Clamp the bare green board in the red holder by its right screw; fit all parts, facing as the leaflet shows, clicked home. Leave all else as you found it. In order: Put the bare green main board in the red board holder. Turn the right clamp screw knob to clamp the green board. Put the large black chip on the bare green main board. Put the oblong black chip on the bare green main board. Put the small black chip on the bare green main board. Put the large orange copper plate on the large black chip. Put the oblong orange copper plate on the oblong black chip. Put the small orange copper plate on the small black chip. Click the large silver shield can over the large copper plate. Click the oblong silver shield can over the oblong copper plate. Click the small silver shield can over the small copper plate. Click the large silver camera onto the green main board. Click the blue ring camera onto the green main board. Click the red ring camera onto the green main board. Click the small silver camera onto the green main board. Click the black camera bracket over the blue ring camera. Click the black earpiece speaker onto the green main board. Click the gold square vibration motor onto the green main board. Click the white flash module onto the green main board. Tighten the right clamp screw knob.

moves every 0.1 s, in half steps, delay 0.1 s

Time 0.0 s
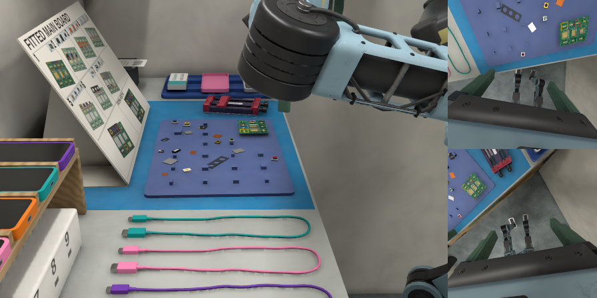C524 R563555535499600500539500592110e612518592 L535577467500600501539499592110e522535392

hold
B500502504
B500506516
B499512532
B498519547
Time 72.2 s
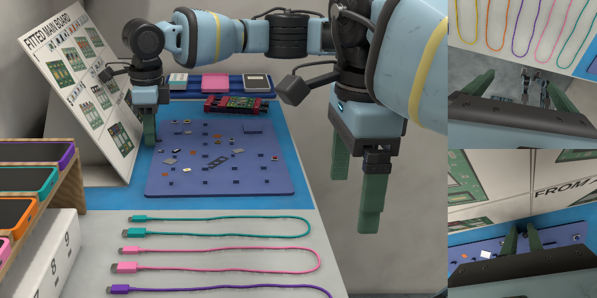C524 R464606490500600500495500600021e536556517 L541577376500600501495499600110e574538308

hold
R500500500502500501497
hold
R500500500500500500497
hold
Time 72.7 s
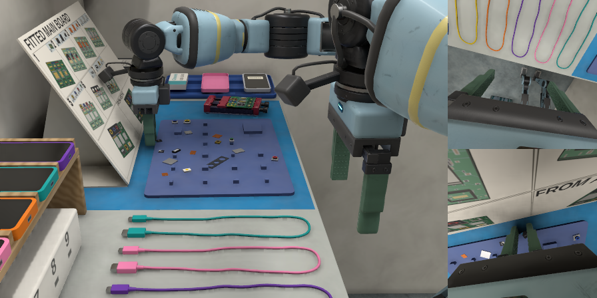C524 R464606490500600501495499600018e536556517 L541577376500600501495499600110e574538308

R500500500500500500497
hold
R500500500500500500497
hold
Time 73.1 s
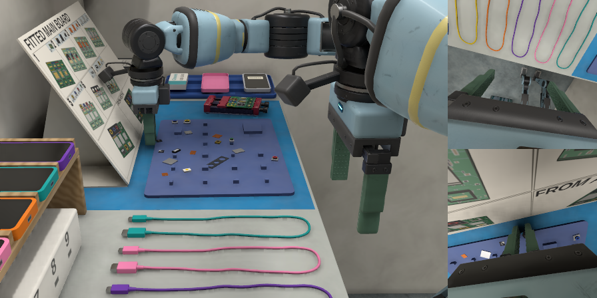C524 R464606490500600500495500600013e536556517 L541577376500600501495499600110e574538308

hold
hold
hold
hold
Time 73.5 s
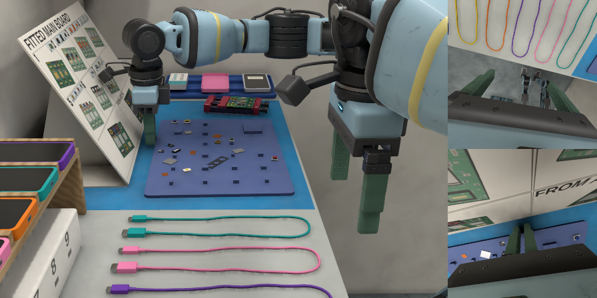C524 R464606490500600500495500600009e536556517 L541577376500600501495499600110e574538308

R500498500
R500494500
R500486500
R500480500
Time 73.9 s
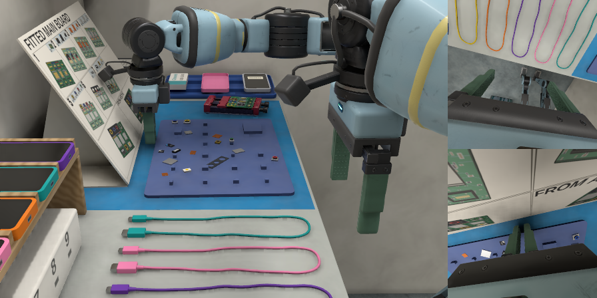C524 R464606490500600500495500600009e536556517 L541577376500600501495499600110e574538308

R500486500
hold
R500500500
hold
R501496498
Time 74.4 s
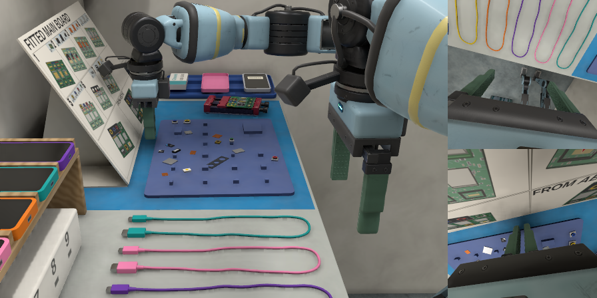C524 R464603490500600500495500600009e536555517 L541577376500600501495499600110e574538308

R505476494500494500500
R512458489500482500523
R524464476500458500500e505478519
R535482466498436499500
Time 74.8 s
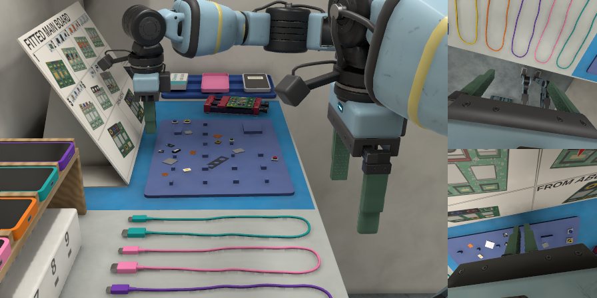C524 R465598489500600500489500599009e536553518 L541577376500600501495499600110e574538308

R538494462498428499500
R537500463498430499500
R532502467498438499500
R527504473500448497500
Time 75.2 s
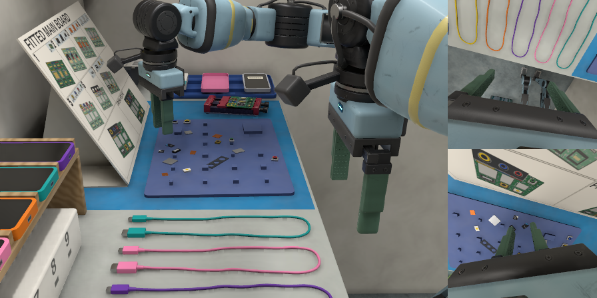C524 R473596481499600500442500582032e538552523 L541577376500600501495499600110e574538308

R521512481501464498500
R513516487500478500500
R507512495
hold
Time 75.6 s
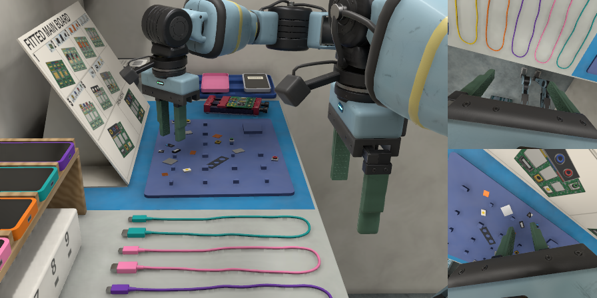C524 R477598477500600500422500563032e538554524 L541577376500600501495499600110e574538308

hold
hold
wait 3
R503518502500498500482
R505536507500496500500
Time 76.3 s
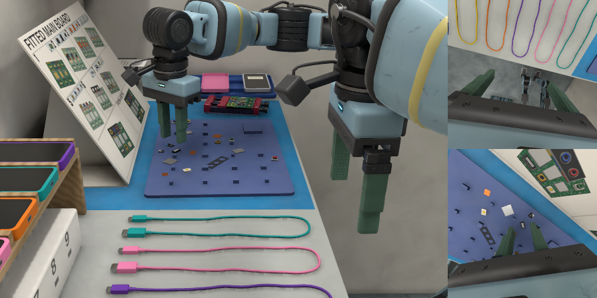C524 R478599476500600500421500561032e538554524 L541577376500600501495499600110e574538308

R505536507
R502524504
R502512501
hold
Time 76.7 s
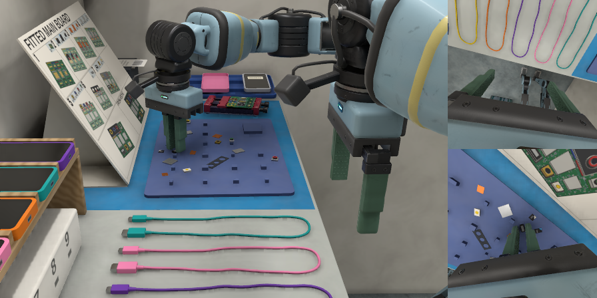C524 R478605477500600500420500560014e539558526 L541577376500600501495499600110e574538308

hold
hold
R500500500500500500497
hold
R500500500500500500497
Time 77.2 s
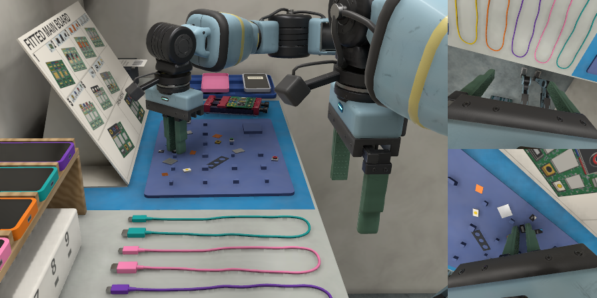C524 R479606477500600500420500560012e539558526 L541577376500600501495499600110e574538308

hold
R500500500500500500497
Re498494499
hold
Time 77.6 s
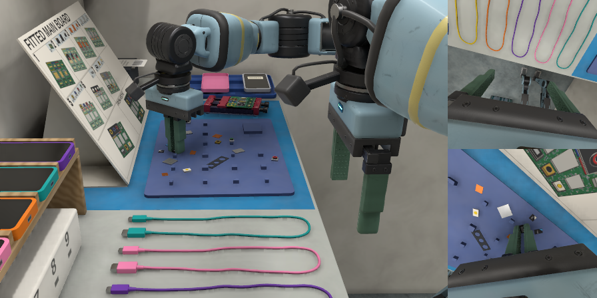C524 R479606477500600500420500560008e539558526 L541577376500600501495499600110e574538308

hold
hold
hold
R500498500
R500494500
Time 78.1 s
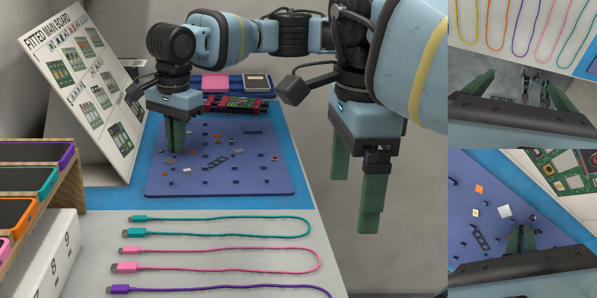C524 R479606477500600500420500560008e539557526 L541577376500600501495499600110e574538308

R500488500
R500484500
R498488499
hold
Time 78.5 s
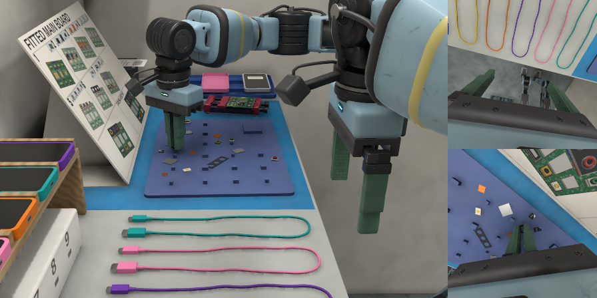C524 R478603477500600500420500560008e539557526 L541577376500600501495499600110e574538308

hold
hold
R506490518
R514480534
R520484555
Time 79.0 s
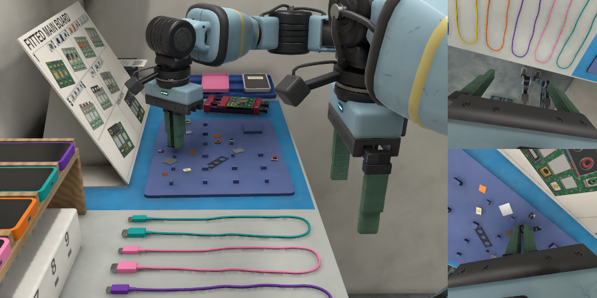C524 R479603478500600500420500560008e539556527 L541577376500600501495499600110e574538308

R526496564
R522514556
R516524538e518506535
R508528519
